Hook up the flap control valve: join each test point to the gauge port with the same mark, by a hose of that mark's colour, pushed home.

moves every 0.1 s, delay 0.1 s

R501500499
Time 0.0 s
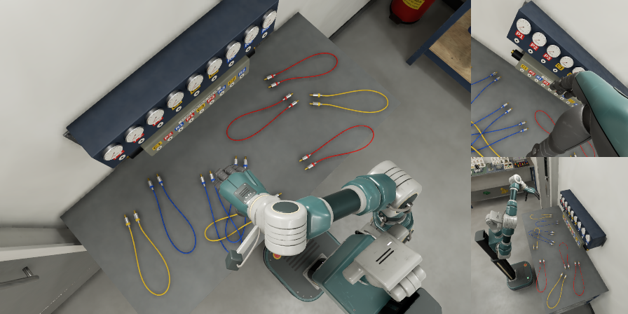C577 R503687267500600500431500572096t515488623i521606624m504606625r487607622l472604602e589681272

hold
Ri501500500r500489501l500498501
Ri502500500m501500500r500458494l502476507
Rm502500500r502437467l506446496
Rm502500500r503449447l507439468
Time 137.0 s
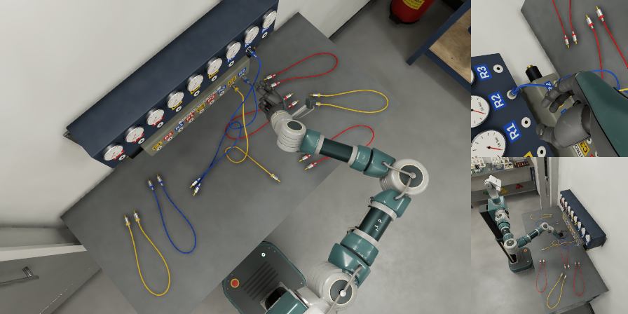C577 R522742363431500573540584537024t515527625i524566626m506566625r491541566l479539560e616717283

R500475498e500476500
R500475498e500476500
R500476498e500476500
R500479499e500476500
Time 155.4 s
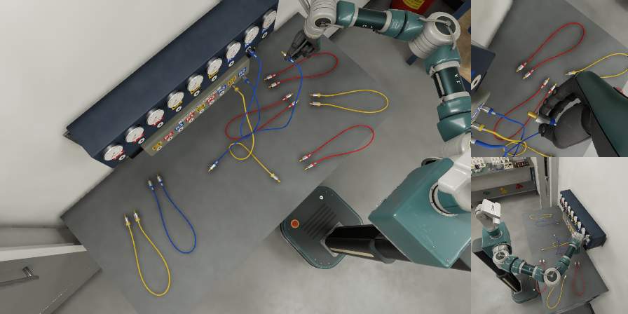C577 R548748393445575463557566549010t512529624i522553625m504555625r490543556l478542551e641703381

R484500516505506500500
R480500520505506500500
R479500522503504500500
R480499520
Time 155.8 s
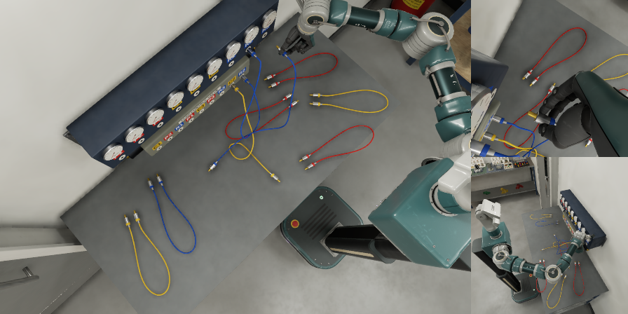C577 R543749400443577471560563548010t512529624i522553625m504555625r490543556l478542551e635703380

R484499516501501500500
R488499511
R492499507
R494499504
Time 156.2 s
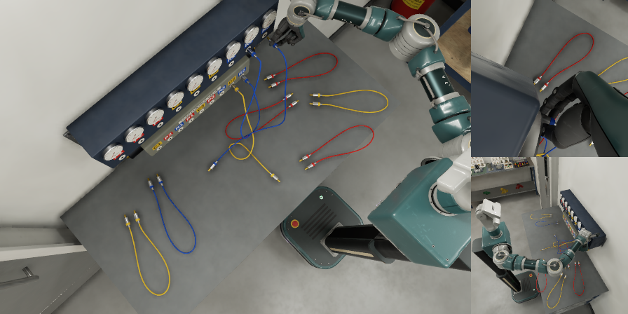C577 R536749407442577473561563548010t512529624i522553625m504555625r490543556l478542551e626702378

R496499503
R496499502
hold
hold
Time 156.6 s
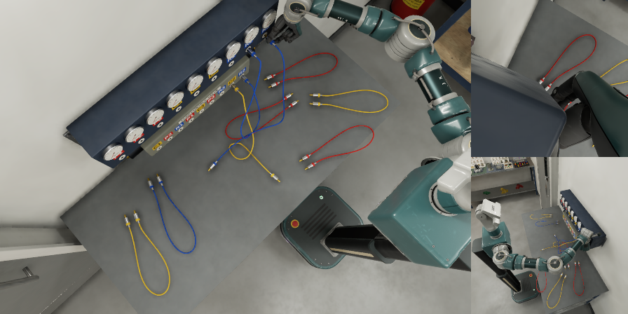C577 R534749409442577473562562548010t512529624i522553625m504555625r490543556l478542551e623702377

hold
R498498499t507538483i497479489m501482490
R497498500t507540481i496478488m501481489
R495498501
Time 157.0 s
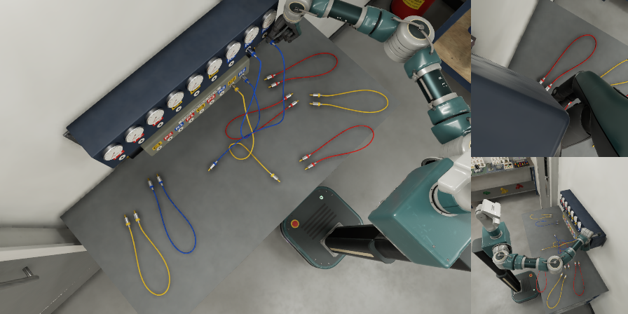C577 R534749410442577473562562548009t512530624i522553625m504555625r490543556l478542551e622702377

R494497501i496478488
R493497501
R493497501
R493497501
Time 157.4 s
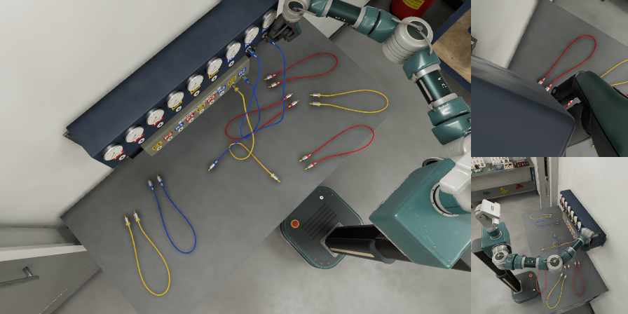C577 R533749410443578473562562548009t511530624i523553625m506555625r490543556l478542551e620701376

Rt510539481i495478488
R494497499
hold
hold
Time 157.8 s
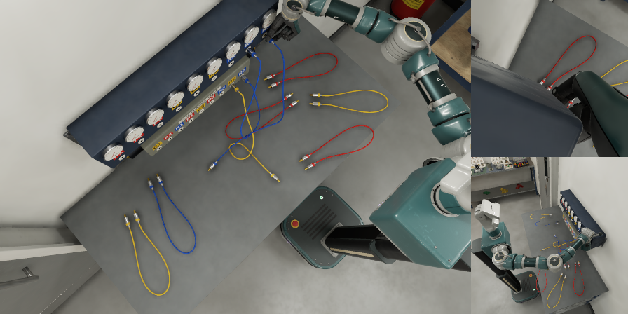C577 R533749411443578473562562548008t511531624i523553625m506555625r490543556l478542551e619701376

hold
R497499499t505521493i498488495m500489495
R500499499t501500500i500499500m500499500
R500499499t500499500i500501500m500501500
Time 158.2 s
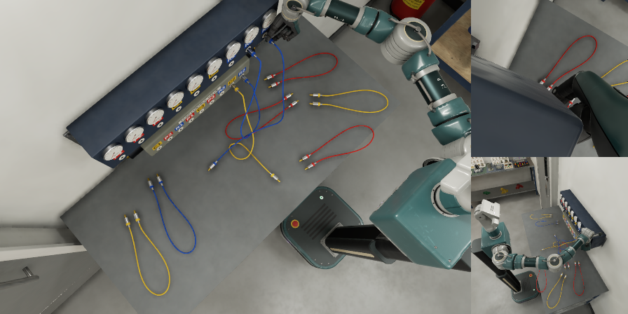C577 R533749411443578473562562548009t510530624i523553625m506556625r490543556l478542551e619701376

Rt500499500i499502500m499501500
R500499497t501499499i499502499m500502499
R501499496501500501500t501498499i500502499m500502499
R504499493504504503500t503494500i500512500m500510499r500499502l500499503
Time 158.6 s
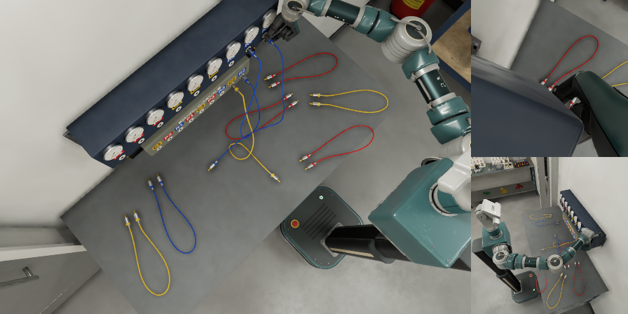C577 R532749411442577474561563548014t510528624i522556625m506558625r490543556l478542551e621701377

R508499489509509506500t504494501i501513500m500509500r500498506
R512500485514514510500t504498501i501509500r500499505l501498506
R513501483517518514500t502502500l501499504
R510502483519519516500t501504500m501501500r500500502l500500503
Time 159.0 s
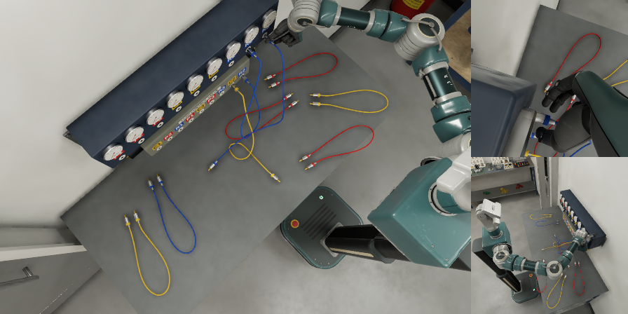C577 R535749408432573493561562548030t514523624i523568625m506567625r490541561l478540555e631703380

R507502485520519517500r500500502l500500502
R503502487520519517500
R502503490519520517500r500500502l501500502
R501502491519520517500r500500502
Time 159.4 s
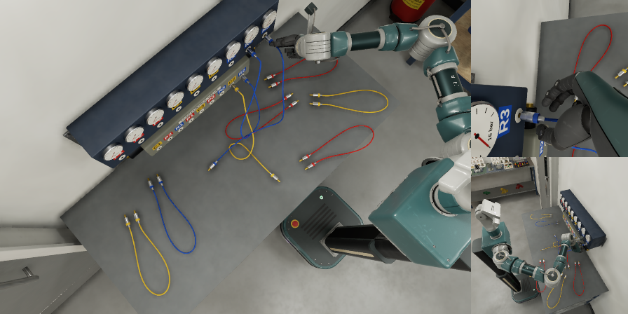C577 R537749404420552530560563549026t515526624i524568625m507568625r490541563l478539558e641706381

R500503492519519518500l501500501
R498503493520519518500r500499501
R498503494519518518500e477514494
R497503495517516515500r500499501e471500494
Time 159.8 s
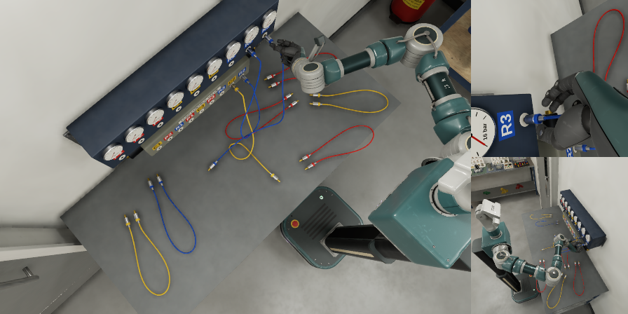C577 R537749403423521560557564551026t515526624i524568625m507568625r490541565l479539559e637713380

R498501496514512512500e471486495
R499500497508507507500e481486497
R501499498503503503500
R501500499500501501500
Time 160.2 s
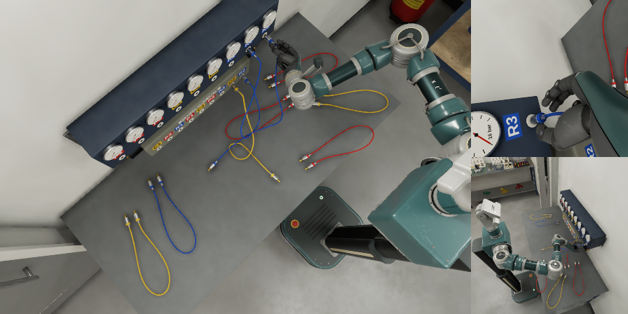C577 R537749402431500572555564553026t515526624i524568625m507568625r490540566l479539559e627711378

hold
hold
Rr501500500
R500499498
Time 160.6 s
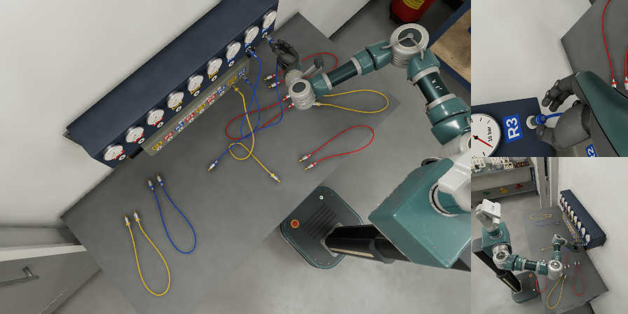C577 R537749403431500573555565553026t515526624i524568625m507568625r490540566l479539559e626711378

Rt501513500i498491500m497489501
hold
Ri498491500m498489500
Ri499492500m500494499
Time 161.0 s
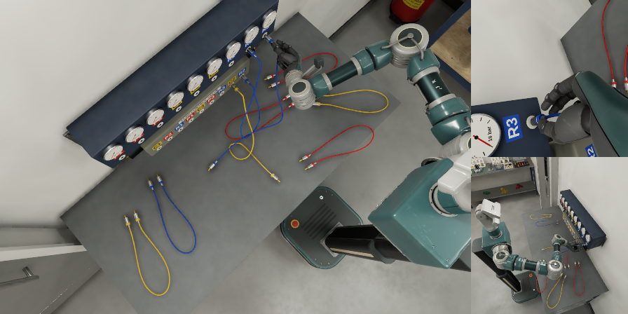C577 R537749403431500573555565553007t516537624i522560625m504558626r491540566l479539559e627711378

Ri499495500
hold
Ri500499500
hold
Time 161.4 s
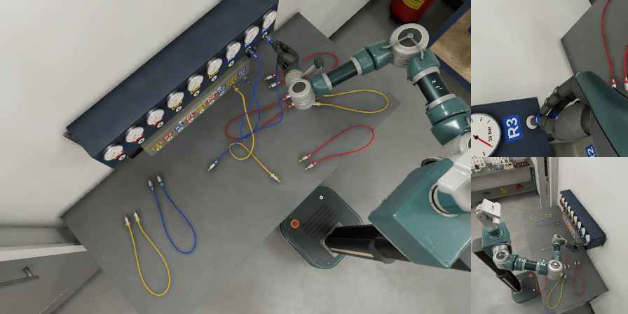C577 R537749403431500573555565553000t516539624i521555625m504554625r491540566l479539559e627711378

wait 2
R498498500e498495500
R496497501e496490500
R495496503e493488499
R495497504e495492499
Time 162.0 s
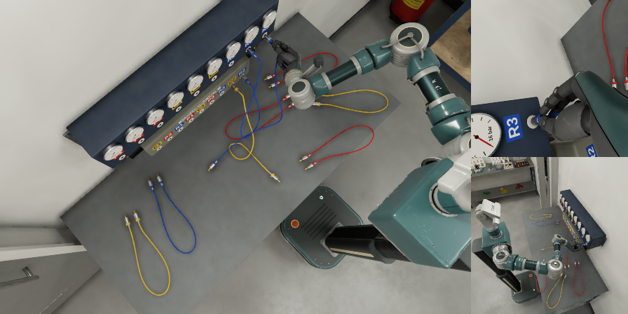C577 R537749403431500572555565553000t516539624i521554625m504554625r491540566l479539559e626709378

R495497505t499500501e495491499
R494498506t499501501m500501501e495491499
R493498507t499503500m500503502e495491499
R492497508t499505498m500506504e493493498
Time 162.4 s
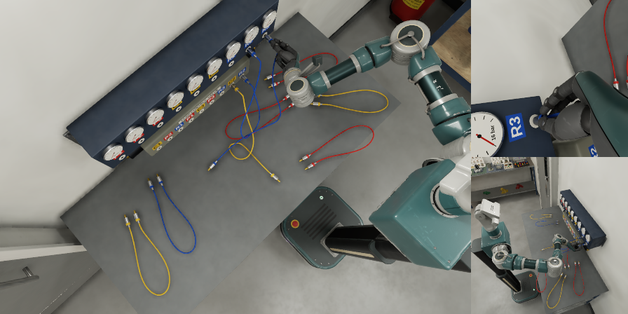C577 R536748404431500572556565552001t516537626i521554625m504552623r491540566l479539559e623704377

R490497511t499507497m499507505e494493498
R488497513e494492498
R487497514t498503499m500503504e493491498
R487497515t498505499m500504505e493492498
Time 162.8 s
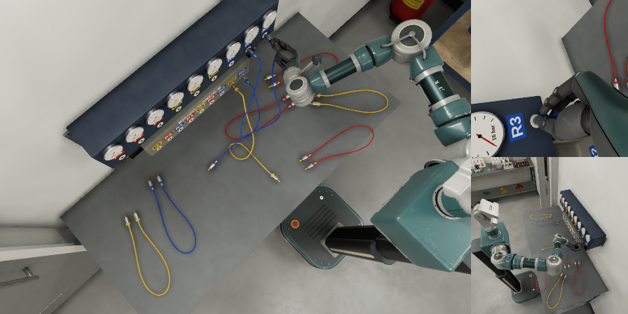C577 R536748405431501572556565552001t516537625i521554625m504552622r491540566l479539559e622702377

Rt498507498e495495498
R489497512t498509497i499500500m501506505
R494497505t497510497m501507506
R498497500t497511497
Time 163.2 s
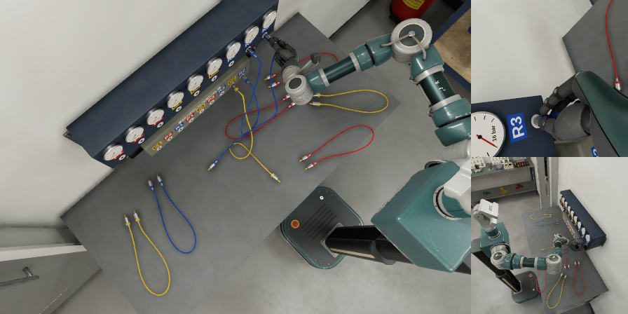C577 R535749406431501572556565552000t516538625i521554625m504551622r491540566l479539559e621701376

R500498497
R501499495
R501499496t496500499i501499500m499503503
Rt495499499i502498500m498504504
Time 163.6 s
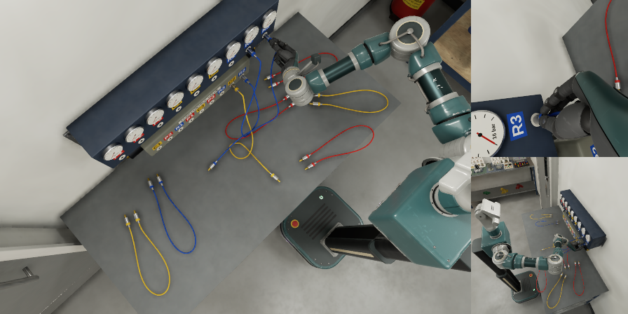C577 R535748405431500572555565553000t516540625i520555626m505553624r491540566l479539559e622700377

Rt495498498i502497499m497505504
R501499497i500499499m497507504
Rt499501499i499501500m498508504
Rt501501501m500505502
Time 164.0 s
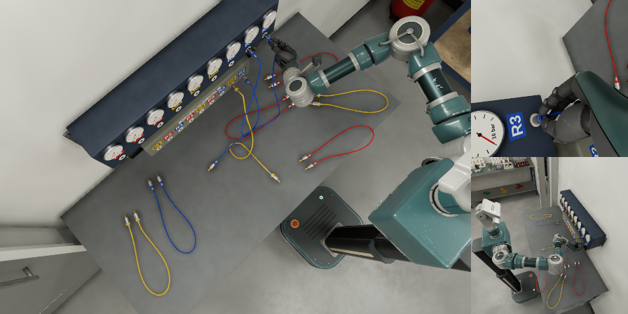C577 R535748404431500572555565553001t511538623i522552625m502556627r491540566l479539559e622700377

Rm503502500
Rt504499501m504499498r499500500
Rt504492501i503508500m502503497
Rt503488500i503512500m501508497
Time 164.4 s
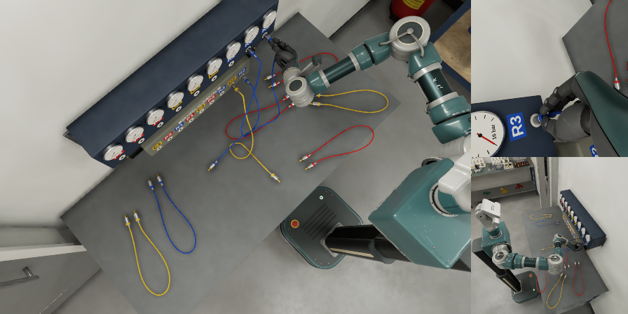C577 R535748404431500573555565553003t512539624i521554625m505559627r491540566l479539559e622700377

Rt501490500m501509498
Rm501505500
R499499499i500502500
hold
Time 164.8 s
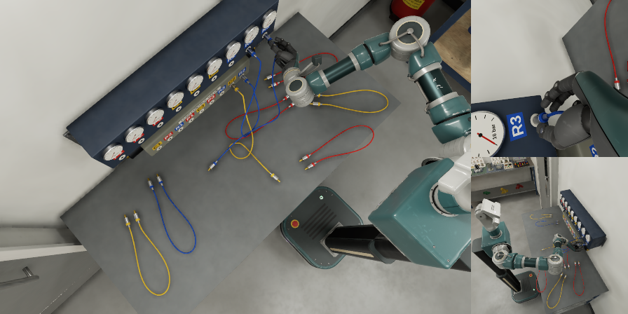C577 R535748404431500572555565553024t515528624i524566625m506567625r490540566l479539559e622700377

R503498497
R508496494
R516490488
R524483480
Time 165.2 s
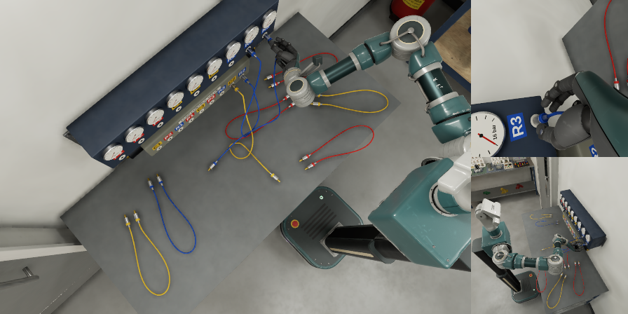C577 R536748404431500572555565553024t515527624i524566625m506567625r490540566l479539559e623700377

R527477474e516483504
R525472471e511472501
R519472473e505470498
R513475477e502475497
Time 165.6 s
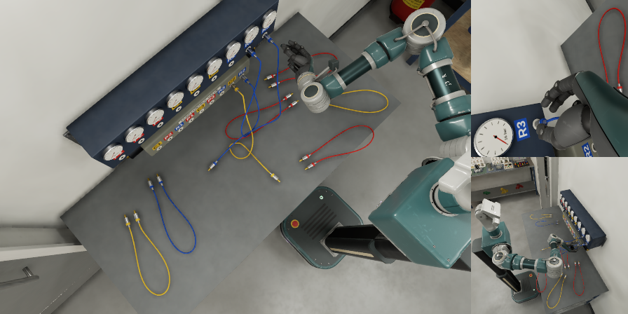C577 R546740395431500572555565553024t515527624i524566625m506567625r490540566l479539559e629693379

R507484484e499482497
R503492492e499491498
Re501498500
R500499499
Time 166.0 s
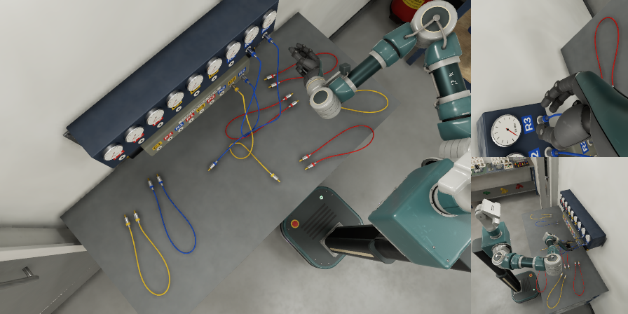C577 R550733389431500572555565553024t515527624i524566625m506567625r490540566l479539559e629685378

hold
hold
hold
R499500498
R499500498
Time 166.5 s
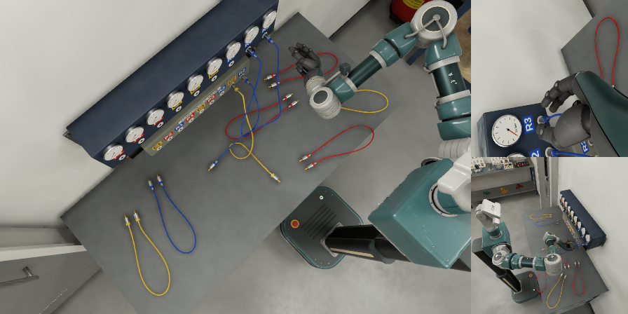C577 R550733389431500573555565552024t515527624i524566625m506567625r490540566l479539559e629685378

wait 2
B500501500
B500505500
B500512500
B500520500
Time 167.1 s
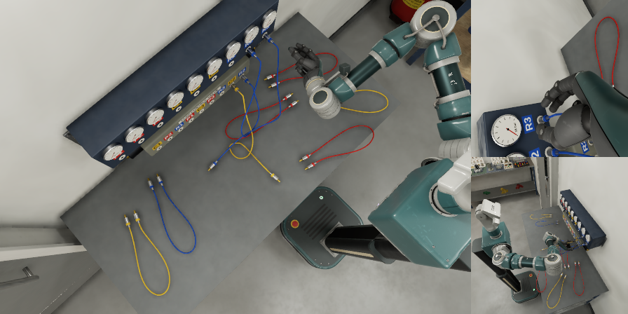C577 R550733389431500573555565552024t515527624i524566625m506567625r490540566l479539559e628686377

B500529500
R498499496 B500536501
B500544501
B500550501
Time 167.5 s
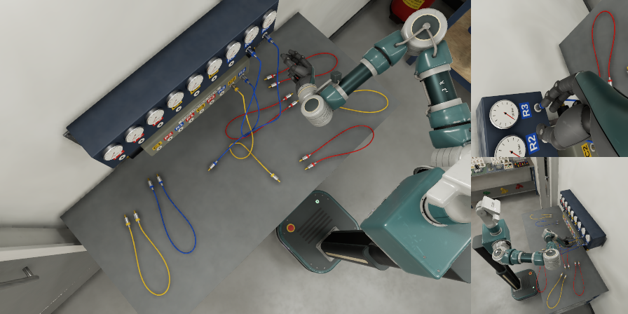C577 R542733382431500573555565553024t515527624i524566625m506567625r490540566l479539559e620686370

B500556500
B500561500
B500565500
B500569500
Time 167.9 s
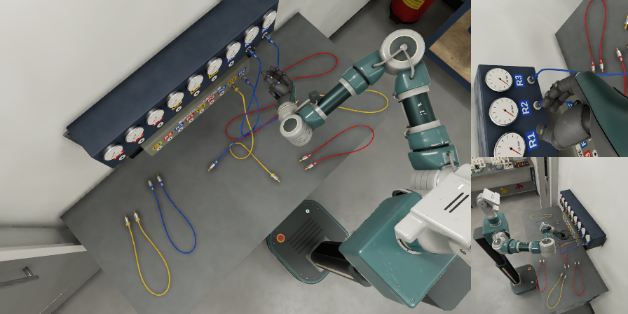C577 R526733366431500572555565553024t515527624i524566625m506567625r490540566l479539559e604686355

B500571500
B500573501
B500574501
B500573501
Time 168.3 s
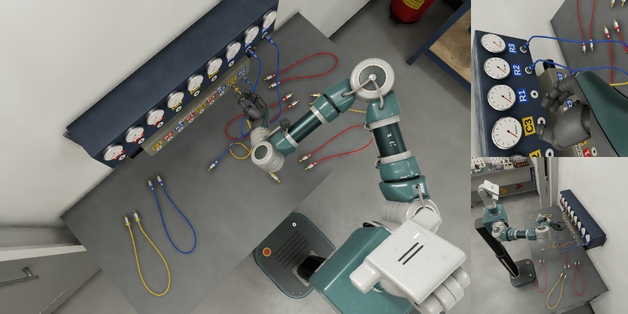C577 R505733347431500572555565553024t515527624i524566625m506567625r490540566l479539559e584686336

B500572500
B500569500
B500567500
B500563501
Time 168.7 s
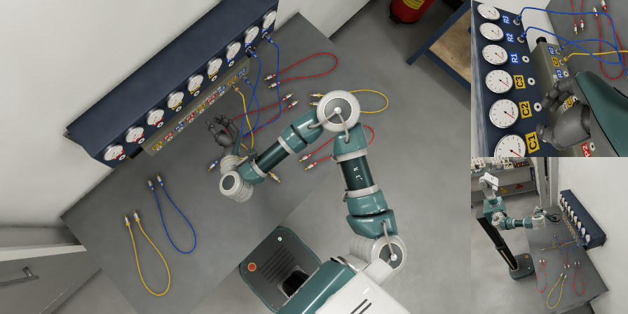C577 R484733327431500572555565553024t515527624i524566625m506567625r490540566l479539559e563686316

B500558501
B500552501
B500545500
B500538500
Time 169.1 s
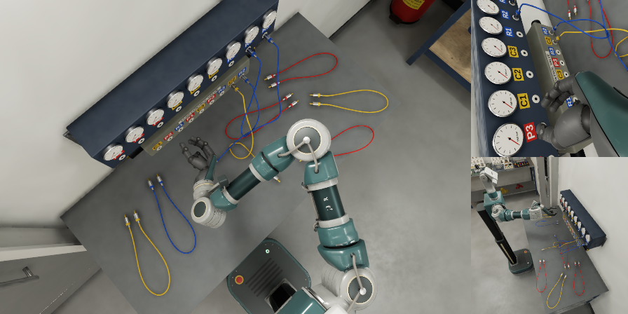C577 R467733310431500572555565553024t515527624i524566625m506567625r490540566l479539559e546686300

B500531500
B500523500
B500515500
B500507500
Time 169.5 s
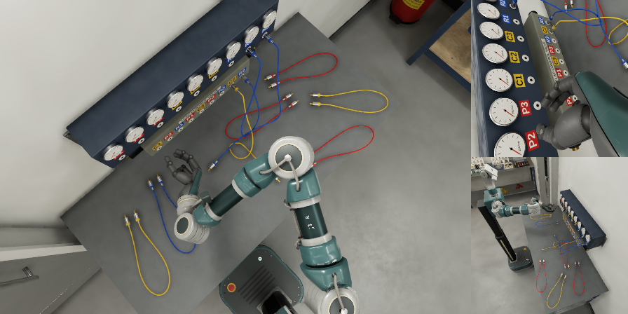C577 R457733301431500572555565553024t515527624i524566625m506567625r490540566l479539559e536686290

hold
hold
hold
hold
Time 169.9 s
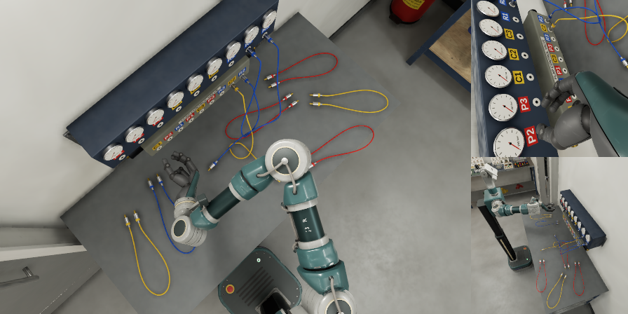C577 R456733300431500572555565553024t515527624i524566625m506567625r490540566l479539559e535686289

hold
hold
hold
hold
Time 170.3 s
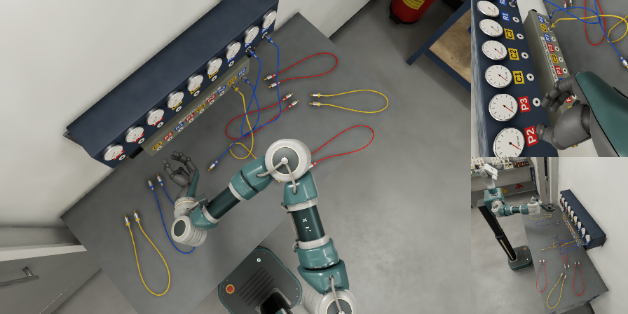C577 R456733300431500572555565553024t515527624i524566625m506567625r490540566l479539559e535686289

hold
R500502498
R500507498e500508500
R500513498e501515500
R500519498e501521500
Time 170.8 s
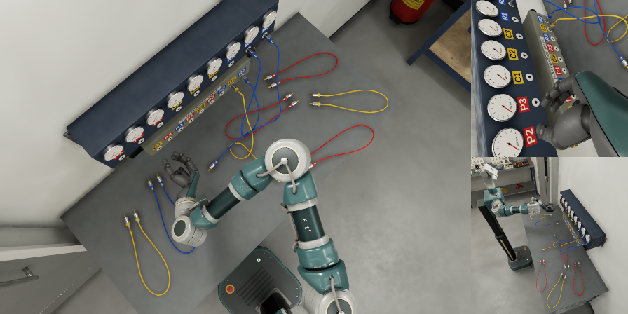C577 R456734300431500572555565553024t515527624i524566625m506567625r490540566l479539559e535687289

R500523498e500524500
R500528498e499527501
R500524498e500524500
R500522498e500522500
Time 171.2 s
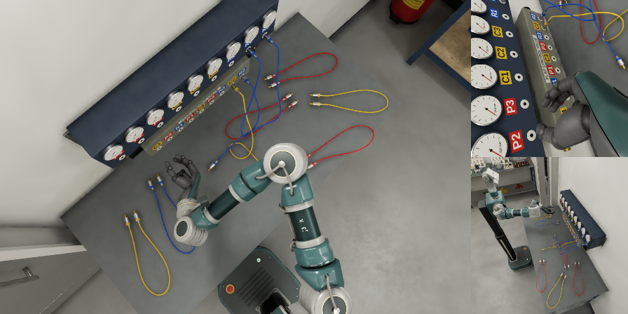C577 R456743300431500572555565553024t515527624i524566625m506567625r490540566l479539559e534696289

R500521498e501522500
R500523498e501524500
R500523499e501524500
R500524499e501525500
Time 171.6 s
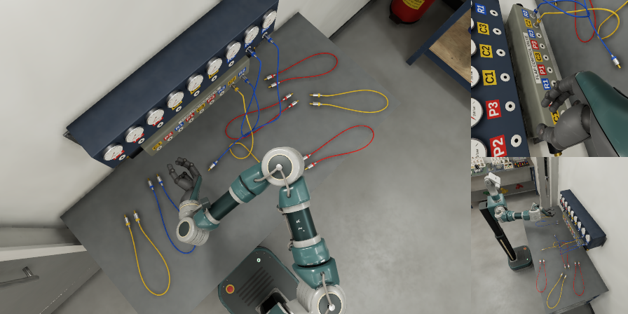C577 R456753300431500572555565553024t515527624i524566625m506567625r490540566l479539559e534705289

R500524498e501525500
R500524498e500526500
R500523498e501525500
R500524499e501525500
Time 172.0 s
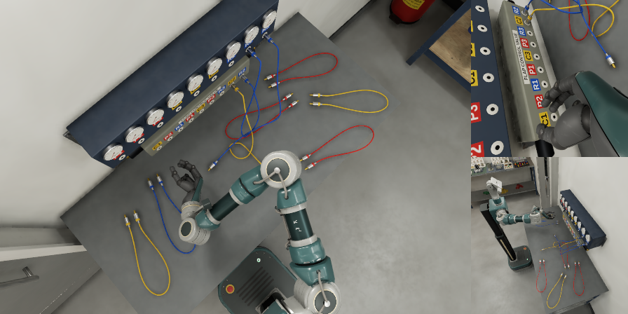C577 R456763300431500572555565553024t515527624i524566625m506567625r490540566l479539559e534715289

R500523499e501525500
R500524498e501525500
R500523498e501525500
R500521498e501523500
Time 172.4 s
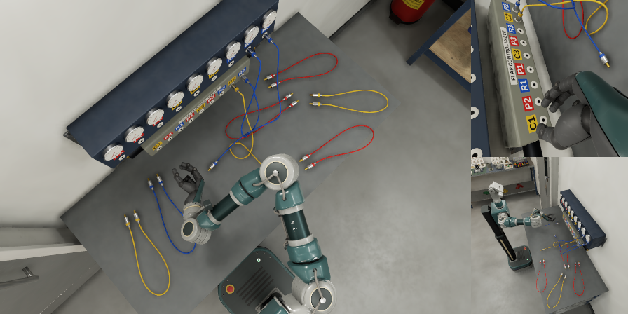C577 R456772300431500572555565553024t515527624i524566625m506567625r490540566l479539559e534725289

R500515499e502519500
R500509498e503512501
hold
hold
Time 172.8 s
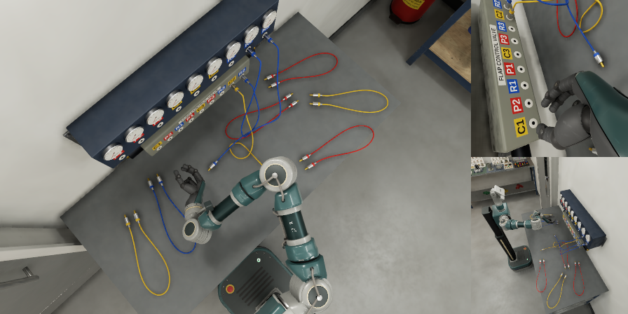C577 R456779300431500572555565553024t515527624i524566625m506567625r490540566l479539559e535732289

hold
hold
hold
R505504503499495496500
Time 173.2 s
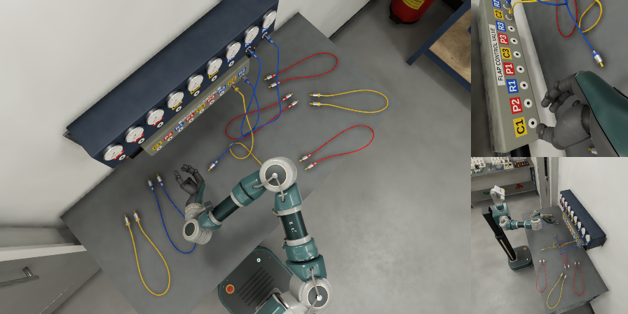C577 R456779300431500572555565553024t515527624i524566625m506567625r490540566l479539559e535732289

R510508506497489492500
R515510510496482488500
R516511511496478485500
R515511511496475483500
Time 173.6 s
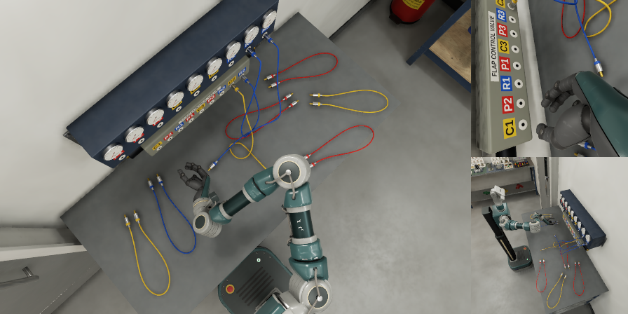C577 R459783302420511559553560560024t515527624i524566625m506567625r490540566l479539559e544731291

R513510510497475482500
R511509509498475481500e552507498
R510509509500475481500e548514497
R510509509501474481500e543517496
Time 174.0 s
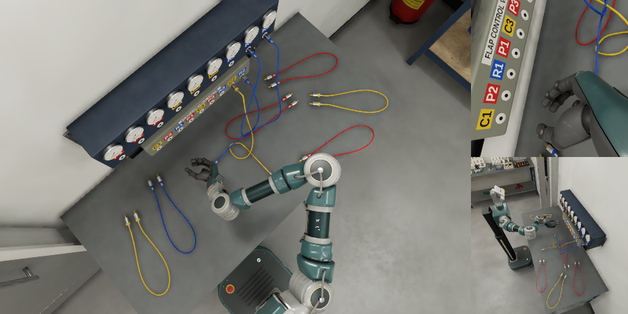C577 R465789306411537525542549576024t515527624i524566625m506567625r490540566l479539559e570731291

R509507509502474482500e533507494
R508508508503475482500e525506495
R507508508505475482500e517502496
R507508507506474482500e512503497
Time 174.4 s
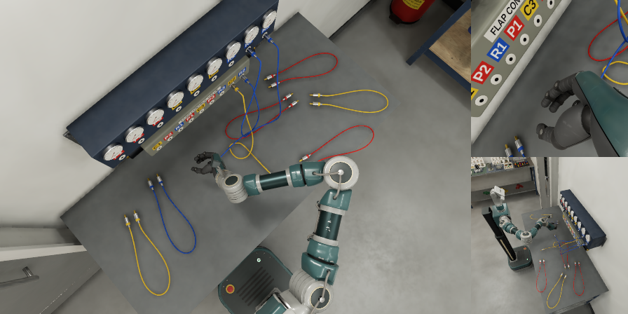C577 R468792309417555500526540588024t515527624i524566625m506567625r490540566l479539559e579734289

R507508507507474483500e507502498
R507509506508475483500
R506509506510475484500e500500500
R505509505511474484500e498503501
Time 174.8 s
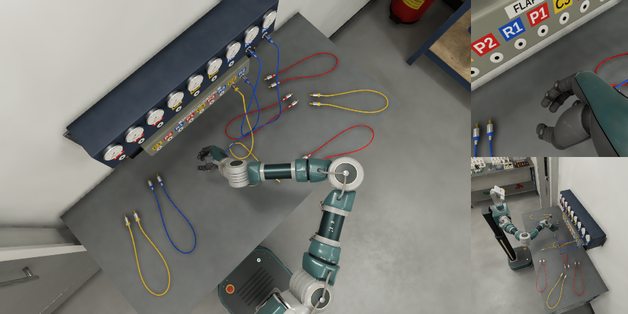C577 R472796311436574480501527596024t515527624i524566625m506567625r490540566l479539559e583734288

R506509505511474485500
R506510504512475486500
R506510504513475487500
R507511504514475488500e499505501
